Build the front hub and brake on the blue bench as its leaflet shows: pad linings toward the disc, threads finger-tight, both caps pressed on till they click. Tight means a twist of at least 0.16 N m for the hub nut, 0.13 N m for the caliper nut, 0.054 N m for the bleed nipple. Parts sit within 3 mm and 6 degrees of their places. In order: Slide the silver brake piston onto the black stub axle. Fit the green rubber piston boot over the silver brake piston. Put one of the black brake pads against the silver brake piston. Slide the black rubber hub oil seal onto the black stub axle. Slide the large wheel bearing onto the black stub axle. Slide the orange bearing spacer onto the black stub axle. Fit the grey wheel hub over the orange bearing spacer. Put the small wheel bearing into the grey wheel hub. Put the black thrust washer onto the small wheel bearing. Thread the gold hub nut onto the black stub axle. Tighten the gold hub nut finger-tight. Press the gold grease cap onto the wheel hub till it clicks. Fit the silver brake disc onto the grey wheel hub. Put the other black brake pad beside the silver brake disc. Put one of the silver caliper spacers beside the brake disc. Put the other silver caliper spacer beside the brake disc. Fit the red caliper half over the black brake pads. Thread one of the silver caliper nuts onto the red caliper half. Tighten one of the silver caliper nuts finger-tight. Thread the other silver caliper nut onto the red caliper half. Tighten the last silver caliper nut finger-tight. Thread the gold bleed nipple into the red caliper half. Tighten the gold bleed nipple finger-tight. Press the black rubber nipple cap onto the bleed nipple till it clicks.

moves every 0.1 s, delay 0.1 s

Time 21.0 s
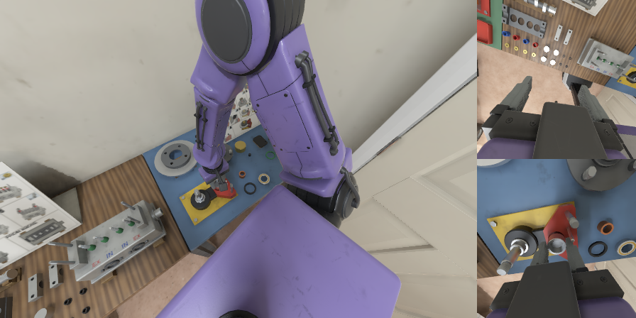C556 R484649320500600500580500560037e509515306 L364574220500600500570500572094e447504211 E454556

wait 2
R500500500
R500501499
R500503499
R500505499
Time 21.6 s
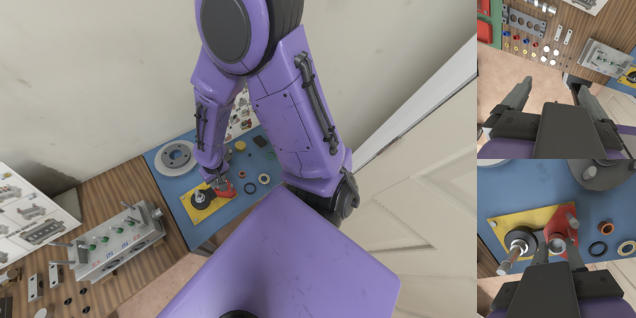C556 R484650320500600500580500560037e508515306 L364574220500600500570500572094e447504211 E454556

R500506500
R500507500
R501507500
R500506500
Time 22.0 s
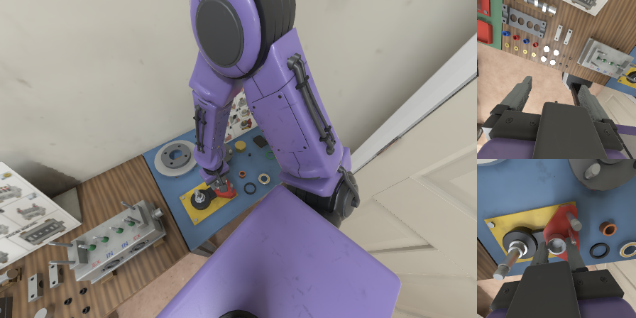C556 R484652320500600500580500560037e506517307 L364574220500600500570500572094e447504211 E454556

R500506500
R500506500
R501507500
R500507500
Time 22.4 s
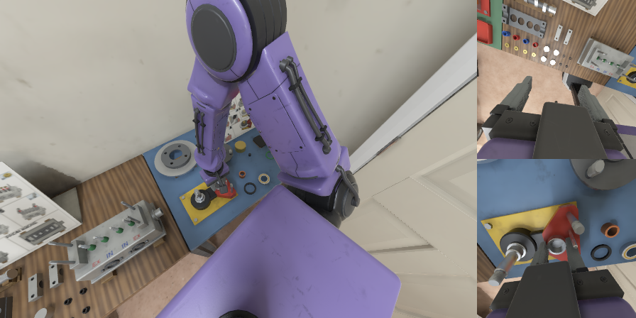C556 R484654320500600500580500560037e505519308 L364574220500600500570500572094e447504211 E454556

R500506500
hold
hold
hold
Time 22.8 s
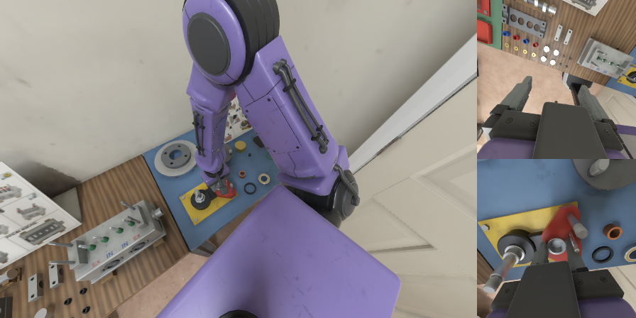C556 R484656320500600500580500560037e504520308 L364574220500600500570500572094e447504211 E454556

R500499500500501500514
R500499500500501500508
hold
hold
R500498500
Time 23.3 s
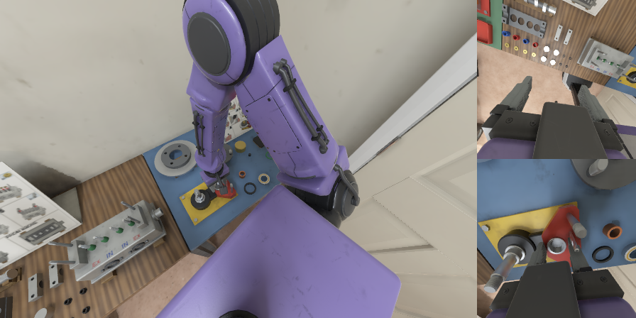C556 R484656320500600500581500559045e504520308 L364574220500600500570500572094e446504211 E454556

R501489500
R501476499
R500463499
R501455500
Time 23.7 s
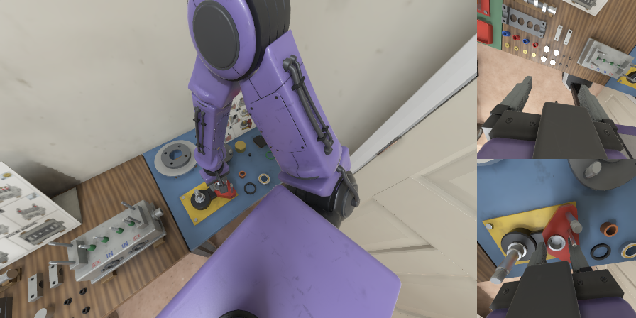C556 R484649320500600500581500559045e508515305 L364574220500600500570500572094e447504211 E454556

R508456505
R517462513
R532478524
R544493534
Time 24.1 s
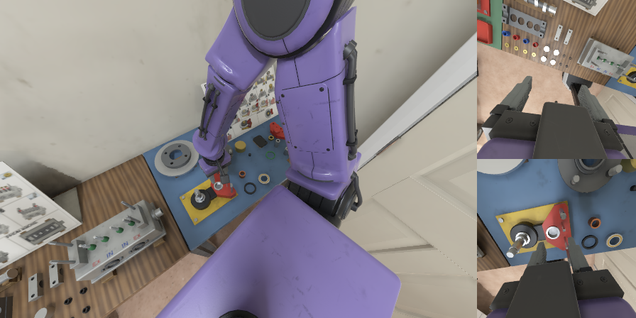C556 R489636324500600501581500559045e522507302 L364574220500600500570500572094e447504211 E454556

R553508540
R556515542
R557519542
R557520542500500499515
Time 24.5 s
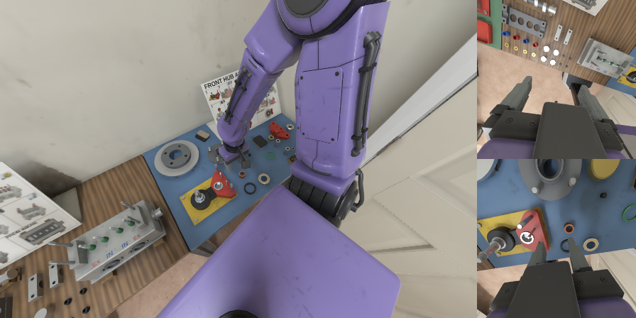C556 R506640336499600499581501559045e531508311 L364574220500600500570500572094e446504211 E454556

R557520542
R558520542
R558520543
R558520543
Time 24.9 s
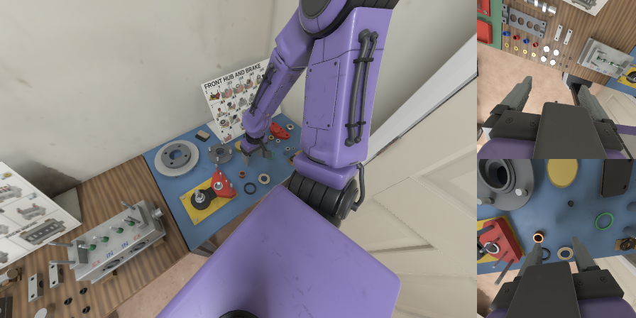C556 R524646350499600499581501559060e542514323 L364574220500600500570500572094e446504211 E454556

R557520541
R553521538
R543520531
R531518522
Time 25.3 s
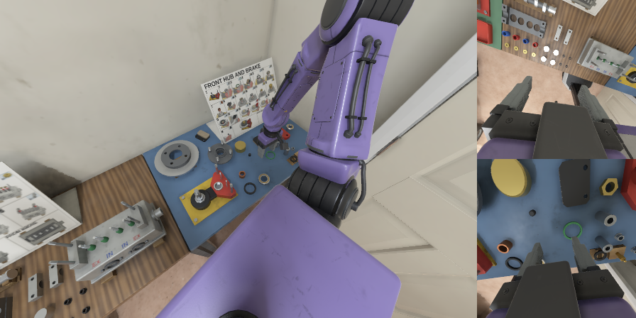C556 R541653363499600499581501559060e553521331 L364574220500600500570500572094e446504211 E454556

R518512513501500499500
hold
R503502502
hold
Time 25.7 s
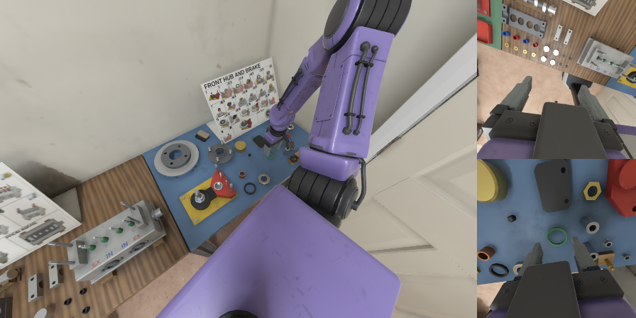C556 R546656366500600500581500559060e556524333 L364574220500600500570500572094e446504211 E454556

hold
hold
R500507500
R500514500
